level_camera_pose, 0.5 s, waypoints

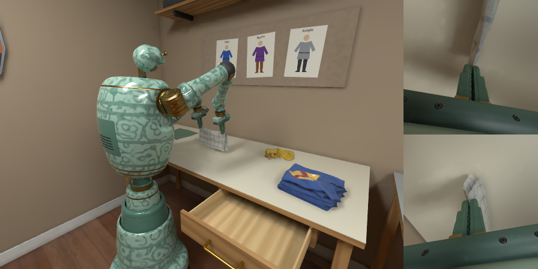R 141 361 1255, 16 98 13, -75 21 -63, 2. L -11 364 1428, 16 98 12, -74 20 -64, 2. Base. Camera 1320, 0 29 96, 100 1 0
R535590564516598513425521437002 L497591607516598512426520436002 B500500500

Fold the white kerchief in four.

R536591565516597516430523433000 L496592605516597515431522431000
